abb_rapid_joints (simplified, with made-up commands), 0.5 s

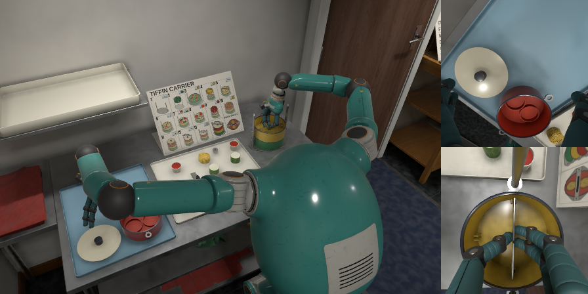R joints 100 68 -70 99 -82 79 -133, 538 -182 898, 5 18 -98, 99 8 7, 0, tips 0 -10 145, 12 7 145, -12 5 145. L joints 88 119 -82 96 -70 74 -48, 371 588 910, 1 -1 -100, 71 -70 1, 126, tips 0 96 131, 12 -95 133, -12 -95 133. Torso joints 410. Base. Camera -517 538 1844, 69 -31 -65, -42 -91 -1
T_ROB_R: MoveAbsJ [100.0,68.3,-70.1,98.5,-82.3,78.6,-132.6], v10, fine, tool0;
T_ROB_R: g_MoveTo 0.0;
T_ROB_R: Set_thumb [0.0,-9.9,144.6];
T_ROB_R: Set_index [11.5,7.2,145.1];
T_ROB_R: Set_middle [-11.5,4.9,145.4];
T_ROB_L: MoveAbsJ [87.8,118.8,-81.9,95.9,-69.8,73.8,-48.5], v10, fine, tool0;
T_ROB_L: g_MoveTo 126.1;
T_ROB_L: Set_thumb [0.0,96.0,131.0];
T_ROB_L: Set_index [11.5,-95.4,132.9];
T_ROB_L: Set_middle [-11.5,-95.3,133.3];
Set_torso [410.5];
Set_base [0.0,0.0,0.0];

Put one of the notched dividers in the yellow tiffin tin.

T_ROB_R: MoveAbsJ [99.8,68.5,-70.1,99.0,-82.4,78.4,-132.3], v10, fine, tool0;
T_ROB_R: Set_thumb [0.0,-3.8,142.2];
T_ROB_R: Set_index [11.5,2.3,143.1];
T_ROB_R: Set_middle [-11.5,-1.2,142.7];
T_ROB_L: Set_thumb [0.0,95.2,131.9];
T_ROB_L: Set_index [11.5,-95.2,133.2];
T_ROB_L: Set_middle [-11.5,-94.9,133.3];
Set_base [0.0,0.2,0.0];
